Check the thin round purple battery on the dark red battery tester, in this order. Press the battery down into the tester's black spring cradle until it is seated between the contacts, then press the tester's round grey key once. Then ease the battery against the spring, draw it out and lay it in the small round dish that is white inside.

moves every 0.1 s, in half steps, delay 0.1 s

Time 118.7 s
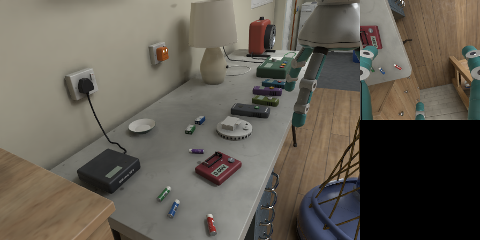C527 R557547346500600500523500403142t500418647i571541647m429541647e589477403

R503498501
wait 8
R501500502t500501500i499500500m501500500
R493502511500502500500t500512500i490494500m510494500e485492513
R483508526500504500500e473488529
R468514548499510498500t500511499i491495499m509495499e464496546
R454520568499512498500t500507499i491495499m509495499
R438526586498516497500t500506500i490495500m510495500
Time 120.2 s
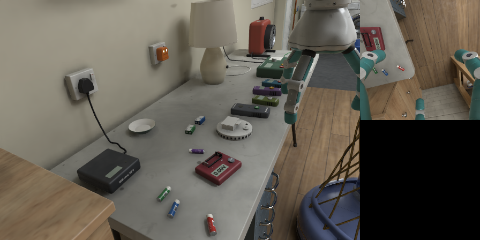C527 R552550352500600500519500402119t500432646i558534647m442534647e585477409

R431530597498518497500t500505500i490494500m510494500
R426534604500520496500t500505500i489494500m511494500
R425536607500522496500t500507500i490494500m510494500
R425534607501520497500t500508500i490494500m510494500
R427536606500520496500t500509500i490494496m510494496
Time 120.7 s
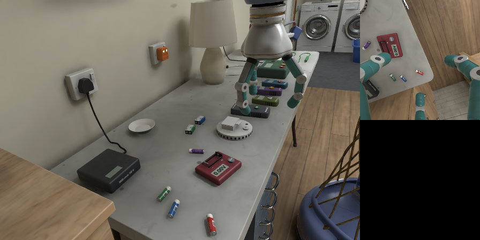C527 R537556372503600498505498400089t500442647i543525647m457525647e578483423

R427536606500520496500t500509500i490494493m510494493
R425536607500522496500t500509500i489494488m511494488e457538562
R424534605501520497500t500510498i489494489m511494489e457536557
R423534606501520497500t500512493i490494493m510494493
R423536606501520497500t500512490i491494497m509494497
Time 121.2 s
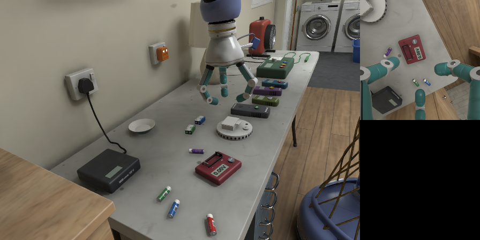C527 R521564394506600498491498400053t500458644i526515633m474515633e569490436

R426536604501520497500t500512488i495497499m505497499
R430534600501520497500t500510493i496497500m504497500e434504579
R438528589501518497500t500508496e427480586
R449522573501514497500t500506499i498499500m502499500e428464580
R465514555502510499500t500505500e447472556
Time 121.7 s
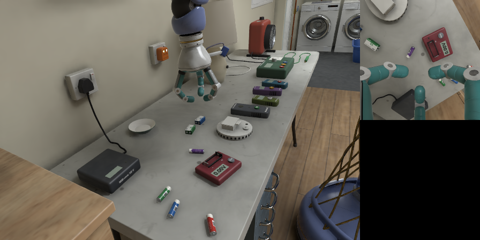C527 R507571413508600498478499402032t500473633i520511633m480511633e556490451

R481508531500506500500t500500501e470486533
Rt500503500
hold
hold
hold
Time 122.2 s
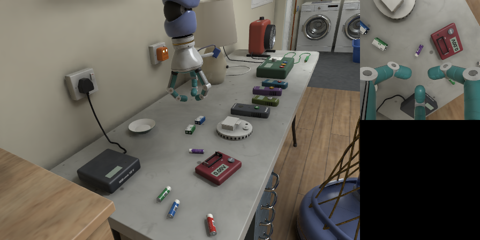C527 R505572417508600497476499403029t500478633i519511633m481511633e553489455

hold
hold
hold
R503496498
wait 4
R503506498e497508499
R503516498e497520499
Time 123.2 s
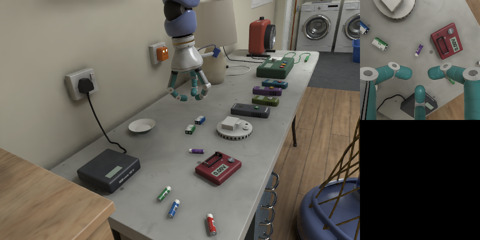C527 R505572417508600497476499403029t500478633i519511633m481511633e553489455

R503534498e497536499
R502548499e497550499
R502562499e496560500
R502570499e495566499
R503570498e497566499
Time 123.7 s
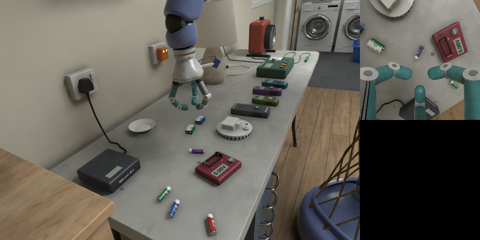C527 R505582417508600497476499403029t500478633i519511633m481511633e553498455

R503564498e497562499
R503556498e497558499
R502552499e497556499
R502552499e497556499
R503554498e497558499
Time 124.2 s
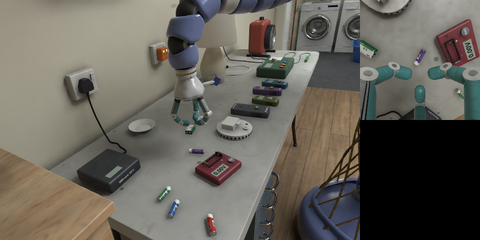C527 R505594417508600497476499403029t500478633i519511633m481511633e553511455

R503556498e497560499
R503558498e497560499
R502558499e497560499
R502550499e497556499
R502538499e497546499
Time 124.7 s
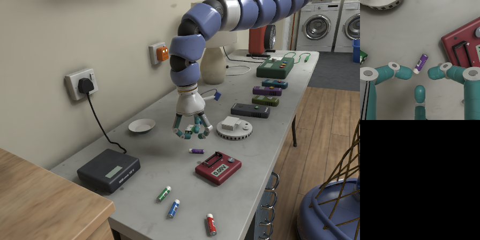C527 R505606417508600497476499403029t500478633i519511633m481511633e553522455

Re497528499
hold
hold
hold
R502506496
R501510495
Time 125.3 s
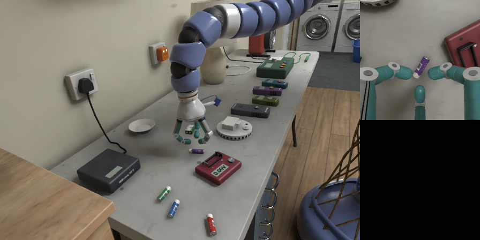C527 R505609417508600497476499403029t500478633i519511633m481511633e553526455

R501520490500498500500
R501528486
R503532485
R502532492500498500500
R506528494
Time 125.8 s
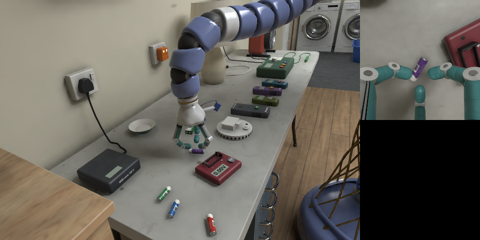C527 R504614415508600497477499403029t500478633i519511633m481511633e551527454

R505524497
R503520498
R503514498
R502508499
hold
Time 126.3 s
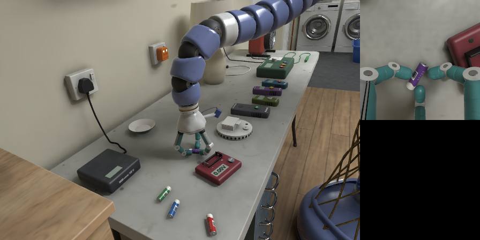C527 R505618414508600497477499403029t500478633i519511633m481511633e551529453

R502500499
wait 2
Rt500505500i496497500m504497500
hold
Ri495498500m504498500
Ri495498500m505498500
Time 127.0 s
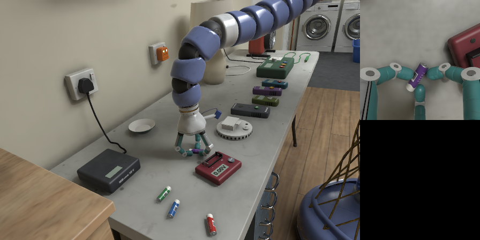C527 R505619414508600497477499403022t500481633i516509633m484509633e551529453

Rt500499500i495497500m500500499
Rt500499499i495497499
Ri495496499
Ri495496499m499500500
Rt500502499i499499499m501500500
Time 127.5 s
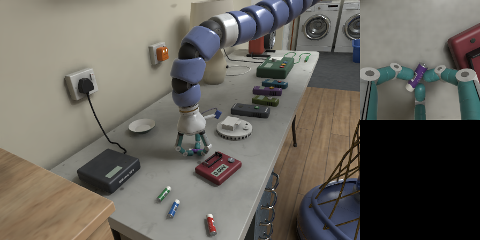C527 R505619414508600497477499403018t500480633i510507633m484509632e551529453

Rt500504498i498498497m504498498
Rt500505498i497497497m505497498
hold
R502496499m502498499
R502490499m500499500
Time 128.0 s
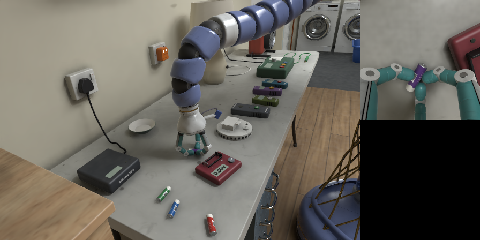C527 R505619414508600497477499403014t500481632i509507632m488508631e551529453

R502482499i498496497
R502476499
R503472498500494500500i498496497m501498499
R505468497500484500500
R508462493499472503500
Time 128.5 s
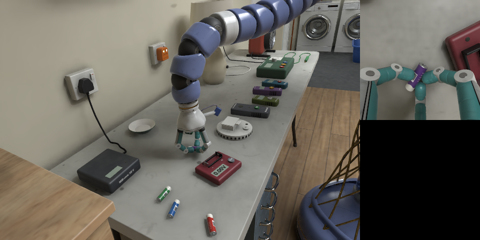C527 R505615414508600497479499402013t500481632i508507632m488508631e551527454

R511456487498462504500
R514452480499454505500
R518452471499450505500
R522460467499450505500
R531468457499448503500
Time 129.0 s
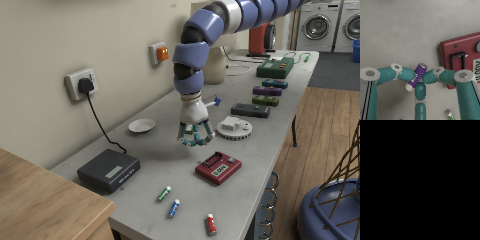C527 R507607411506600498507498400013t500481632i508507632m488508631e552517453

R531474457500450504500
R532478452500448504500
R534490451500448504500
R534500451500448504500
R530508455500450504500
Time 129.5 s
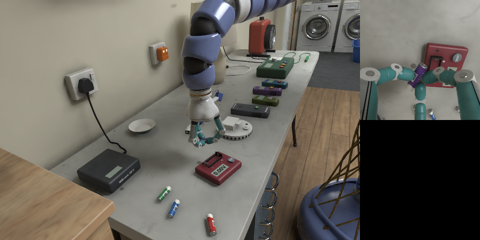C527 R513603402503600500542498409013t500481632i508507632m488508631e554511447

R526516460500454504500
R521522472499462503500
R513524483499470503500
R508518491499480503500
hold
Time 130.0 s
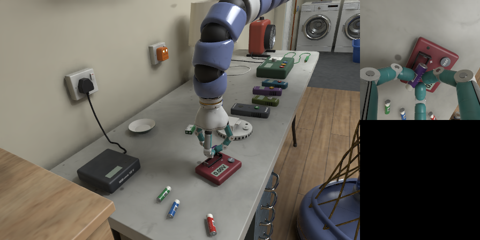C527 R517607396501600500566499425013t500481632i508507632m488508631e556510443

hold
hold
hold
R503506501500502500500
R503514501500506500500
R503518501
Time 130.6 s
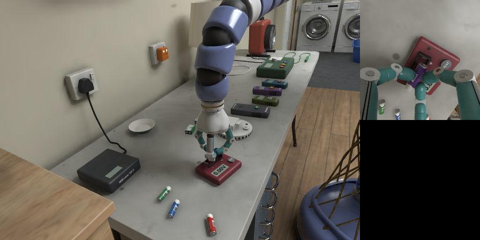C527 R517608396500600500568500426013t500481632i508507632m488508631e556511442

R503520501
R502516499
R502516499
R502512499
R502510499
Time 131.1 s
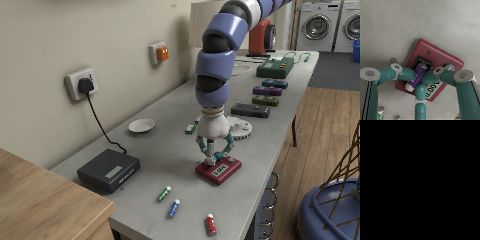C527 R517612396501600500566500425013t500481632i508507632m488508631e556514442

hold
hold
hold
Rt500503499i499497498m501499499
Rt500501500i500499500m500499500
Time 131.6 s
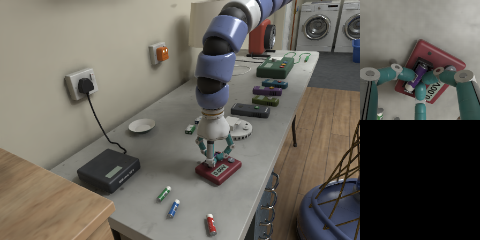C527 R517613396500600500566500425013t500482632i508507632m488508631e556514442

Rt500499500i501500500m499501500
R502498499t500496500i503502500m497502500
Rt500495500i504502500m496502500
R502496499i504502500
R502492499
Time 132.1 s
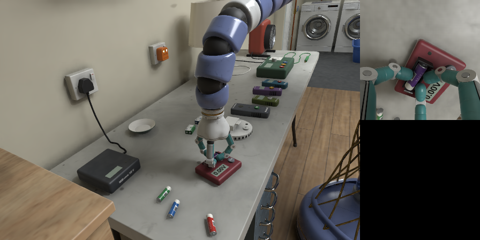C527 R517613396500600500566500425021t500478632i511509632m485510631e556514442

R500488500i504502500
R500482500t500502501i505502501m498501501
R502476499i505501501
R502474499i504500501
R502476499m498500501
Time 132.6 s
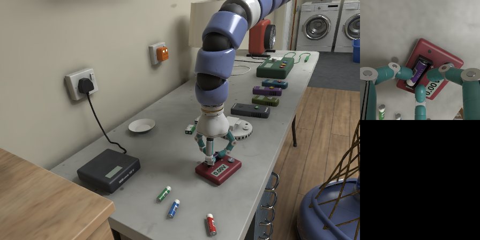C527 R517610396500600500566500425025t500479633i517511632m483511632e556512443

hold
hold
R504496500
hold
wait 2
R508498498500506500500t500505500i496497500m504498500
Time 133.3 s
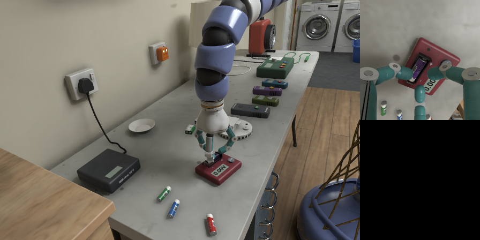C527 R517608396500600500566500425026t500479633i518511633m482510632e556510443

R517496497500512500500e511504503
R530494497501522502500t500505500i496497500m504498500e519504505
R543494494501530502500t500504500i495497500m504498500e522500506
R552498494500536500500t500504500m504498500e524484502
R556504493500540500500t500504500i495498500m504498500
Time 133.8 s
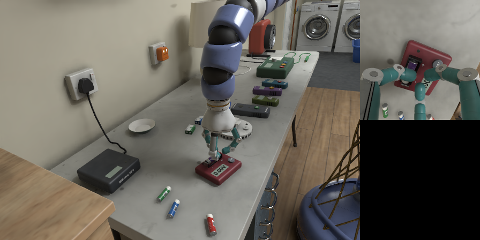C527 R523607395500600500554500416013t500486633i512507633m487507633e560510444

R547512498502536499500t500504500i495498500m504497500e512468489
R538520499502530499500t500505500i495497500m504497500e506476483
R520520498502520499500t500505500i495497500m504497500e497478479
R511520499t500505500i495497500m505498500e496492484
R506518499500504500500t500504500m505498500e495494482
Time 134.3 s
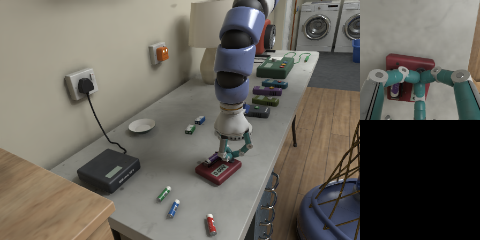C527 R529611395500600501537500407000t500492633i506504634m492504633e561505441

R502512499t500502498i497498497m503499498e494492485
R500512500t500504497i495497496m504497496e494490485
R502508499i495496496m504497496e496490484
R502506499e497490486
Re498492488
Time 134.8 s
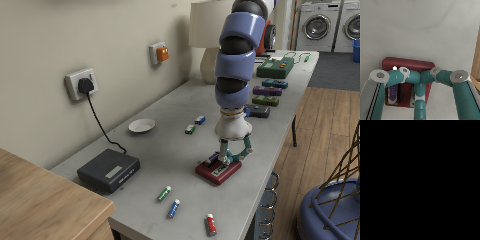C527 R529613395500600500537500407000t500493633i506504634m493504633e560503439

R502494499
R502486499e499480489
R502476499i495497497e500472493
R502468499e502462492
R503470501t500503498e502470496
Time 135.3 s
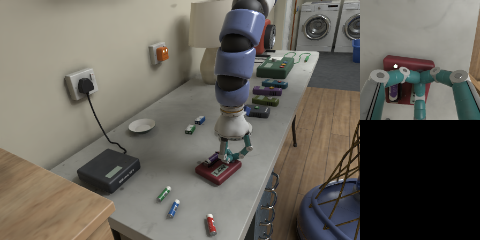C527 R529610395500600500537500407000t500493633i506504634m493504633e560499437

R503476501i496498497e501480497
Re499492498
hold
R502496499
hold
hold
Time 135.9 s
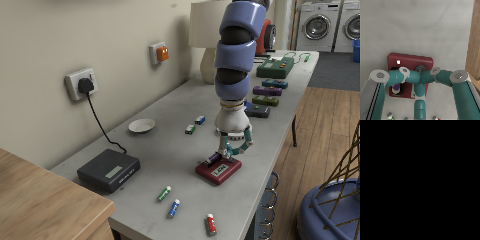C527 R529607395500600500537500407000t500493633i506504634m493504633e561496437

R496496500500494500500t500501498i498499497m503499498
R487494501500486500500t500494499i504503498m497502499
R473494501500476500500t500486501i512507499m490506499
R464496502500466500500t500485500i513508500m488507500
R455500502500458500500
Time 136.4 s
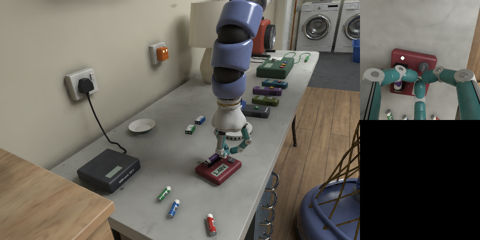C527 R526607395500600501547500412019t500481633i514509632m486508632e558497438

R451504503498456501500t500496499
R457510501498460501500i502501500
R468514504500468500500
R487520501500480500500i500499500
R494518501t500501500
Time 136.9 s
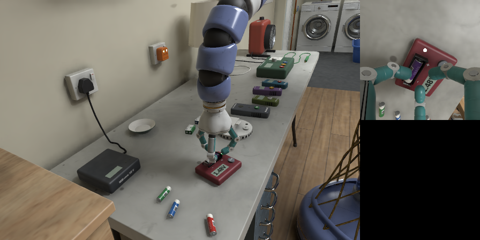C527 R518609396501600500568500426030t500477632i519512633m481511633e554503439

R499516498
R500514500
R502512499
R502510499
hold
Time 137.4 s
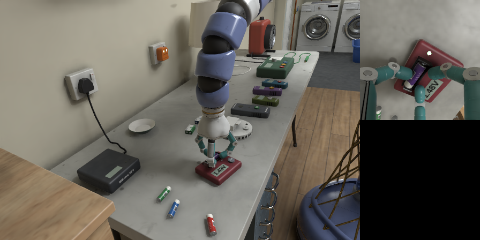C527 R517612396500600500569500427029t500478632i519511633m481511633e554506439

hold
hold
Rt500505500i496497500m504498500
hold
Ri496498500m504498500
Rt500503500i496498500m504498500
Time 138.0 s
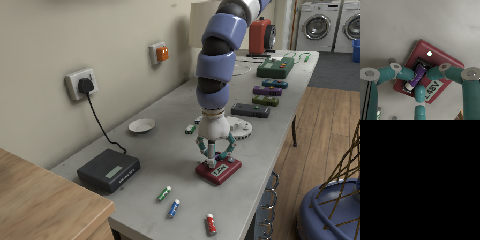C527 R517613396500600500569500427021t500482632i516509633m484509632e554506438

Rt500498500i496498500m504498500
Rt500498500i498499500m504497500
Ri501500500m504497500
Rm504497500
Rm504497500
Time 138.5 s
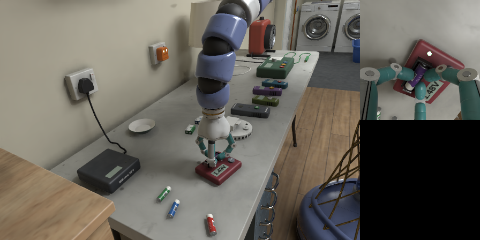C527 R517613396500600500569500427017t500480632i514508633m489507633e554506438

Rt500503499i497498498m502499498
Rt500505498i494496497m503498497
Rm502498497
Rm502497498
R499498498m502496498
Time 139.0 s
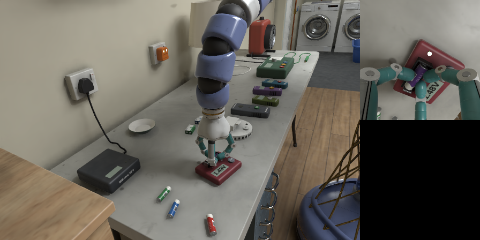C527 R517613396500600500569500427013t500481632i511508632m491507632e554506438

R498498497i499497499
R497498495m501496498
R497498495
R499496494
R500494496
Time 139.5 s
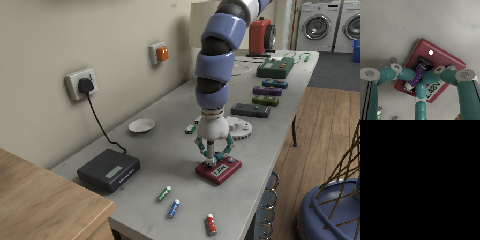C527 R516613395500600500569500427012t500481633i510507631m491507632e553506438

R503488498
R503482501
R503478501
R503476501i500497500m500495499
R502482499
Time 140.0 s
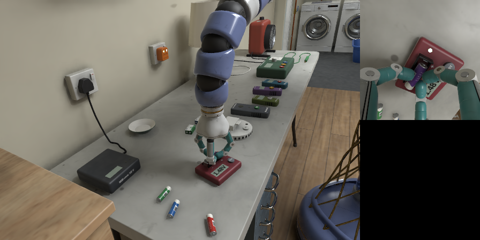C527 R517610395500600500569500427012t500481633i510507631m491507632e553504439

R500488500
hold
hold
hold
R498490504501504502500
R490480510499512503500
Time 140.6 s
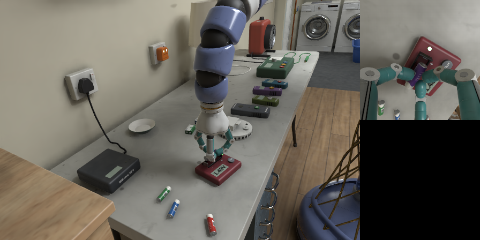C527 R516608395500600500569500427012t500481633i510506632m491506632e553503439

R475474526499522505500
R460472539498530508500
R448474555498538508500
R439476562498544508500t500505497i501497499
R432478571496548509500
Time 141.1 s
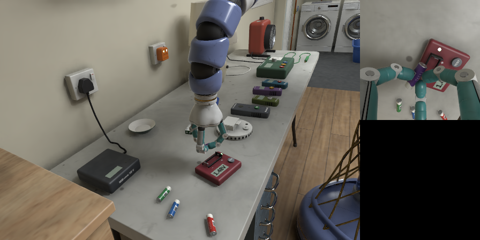C527 R509604402496600499555502416012t500481633i510506632m491506632e551497444

R428480571494550510500
R428484571494550510500e471488551
R430486570494550510500t500504498i498498498m502497498e473500554
R428488571494548510500e472500553
R428490571493548511500e472494548
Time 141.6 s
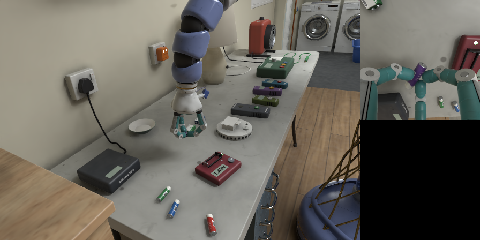C527 R494601416489599498522501403012t500481633i510506632m492506632e545494455

R428492571491548512500e472502553
R428492571490550510500e475516561
R430494575490550510500e475520561
R429498573489548509500e471516558
R427496574490548510500
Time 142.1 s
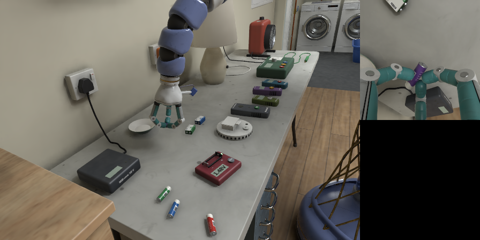C527 R479599431481598497488494401012t500481633i510506631m492506632e539495466

R427500574487548510500
R429502573487548510500
R426504572485548511500
R428506571485548511500
R431512572485548511500
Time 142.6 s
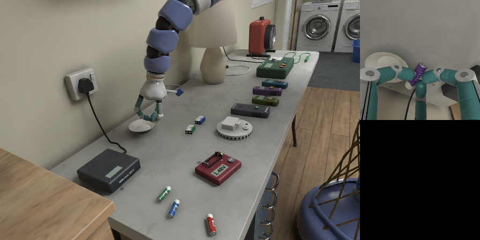C527 R463600446474597495457484411012t500481633i509506631m492506632e533498475

R437520568487544510500e472532532
R448526558486540508500e478544531
R461530541490532506500e485548518
R475528526491524505500
R488518511
